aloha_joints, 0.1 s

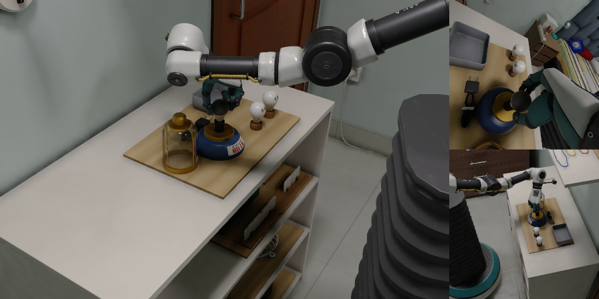R joints 52 -1 32 -26 -112 134, 526 -312 127, -1 0 -100, -74 -67 0, 42, tips 15 16 124, 24 73 126, 7 73 125, -10 40 66, -21 39 60. Torso joints 442. Base. Camera 326 796 803, 13 -80 -58, -98 -19 3
[0.915, -0.013, 0.560, -0.451, -1.952, 2.345, 0.44, 0.015, 0.016, 0.124, 0.024, 0.073, 0.126, 0.007, 0.073, 0.125, -0.010, 0.040, 0.066, -0.021, 0.039, 0.060, 0.442, 0.000, 0.000, 0.000]

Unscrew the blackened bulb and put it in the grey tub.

[0.916, -0.013, 0.558, -0.452, -1.950, 2.344, 0.37, 0.016, 0.024, 0.123, 0.024, 0.068, 0.125, 0.007, 0.071, 0.124, -0.010, 0.040, 0.066, -0.022, 0.039, 0.059, 0.442, 0.000, 0.000, 0.000]
